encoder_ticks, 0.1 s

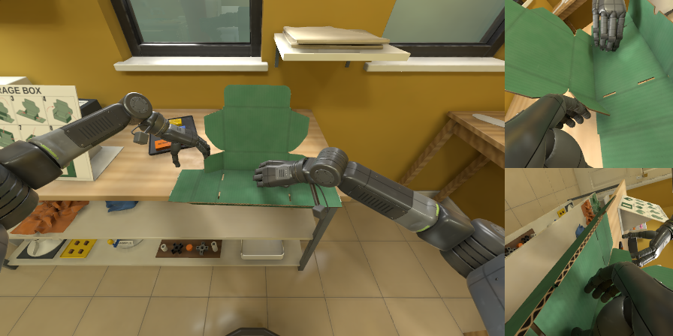R joints 69 39 -65 104 66 -50 -45, 562 -61 820, 58 4 -81, -3 100 2, 51, tips 15 14 124, 21 80 125, 4 80 125, -12 80 122, -28 82 109. L joints 97 38 -88 61 119 -67 -57, 628 206 854, 0 0 -100, -29 96 0, 79, tips 15 0 125, 21 -93 125, 4 -94 125, -13 -95 122, -27 -95 107. Torso joints 189. Base. Head 0 35. Camera 158 1 1276, 72 0 -69, 0 -100 0
2834,2495,1314,3234,2798,1481,1536,51,15,14,124,21,80,125,4,80,125,-12,80,122,-28,82,109,3150,2481,1042,2743,3397,1288,1403,79,15,0,125,21,-93,125,4,-94,125,-13,-95,122,-27,-95,107,189,0,0,2048,2049,2447

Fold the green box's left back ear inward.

2832,2489,1305,3226,2791,1472,1536,50,15,14,124,24,79,125,4,80,125,-12,80,122,-28,82,109,3153,2445,1041,2734,3437,1218,1298,79,15,1,124,21,-94,125,4,-94,125,-13,-94,122,-27,-96,107,190,0,0,2048,2049,2447
